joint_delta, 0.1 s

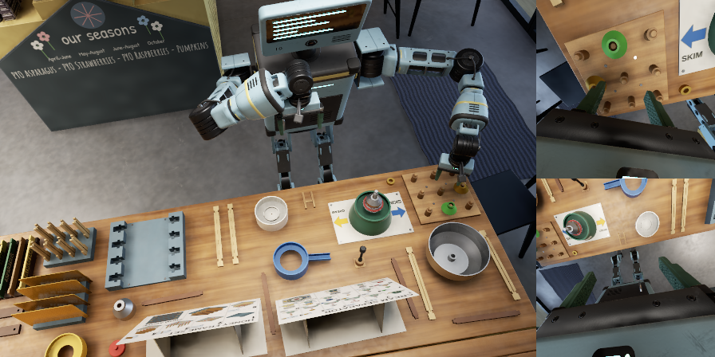R joints 130 22 -68 100 -61 114 -91, 357 -78 495, 0 0 -100, 0 -100 0, 110. L joints 111 76 -111 100 88 -73 -5, 421 475 124, -1 0 -100, -49 -87 0, 68. Torso joints 477. Base. Camera 1189 -226 1469, -56 2 -83, 15 98 -8

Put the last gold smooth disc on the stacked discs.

L472524504436508524414500 B500500500
